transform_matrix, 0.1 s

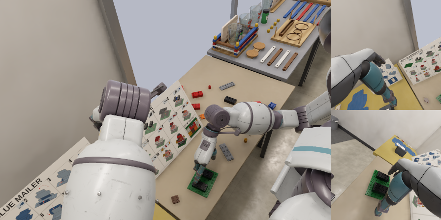R 411 73 58, -1 7 -100, -3 100 7, 85, tips 22 -14 152, 22 130 153, 9 55 93. L 520 328 506, 0 0 -100, -100 0 0, 119, tips 22 14 152, 30 -130 154, 6 -130 154. Base. Camera 110 517 1052, 50 -46 -74, -76 -64 -12
right matrix: -0.999 -0.033 -0.012 0.411 -0.033 0.997 0.068 0.073 0.009 0.068 -0.998 0.058; gripper: 0.085; thumb: 0.022 -0.014 0.152; index: 0.022 0.130 0.153; middle: 0.009 0.055 0.093
left matrix: -0.002 -1.000 0.005 0.520 -1.000 0.002 0.003 0.328 -0.003 -0.005 -1.000 0.506; gripper: 0.119; thumb: 0.022 0.014 0.152; index: 0.030 -0.130 0.154; middle: 0.006 -0.130 0.154
base: 0.000 0.000 0.000

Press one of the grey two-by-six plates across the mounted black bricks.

right matrix: -0.999 -0.033 -0.012 0.410 -0.033 0.997 0.068 0.073 0.010 0.068 -0.998 0.058; gripper: 0.078; thumb: 0.022 -0.007 0.153; index: 0.022 0.120 0.155
left matrix: -0.002 -1.000 0.004 0.520 -1.000 0.002 0.003 0.328 -0.003 -0.004 -1.000 0.506
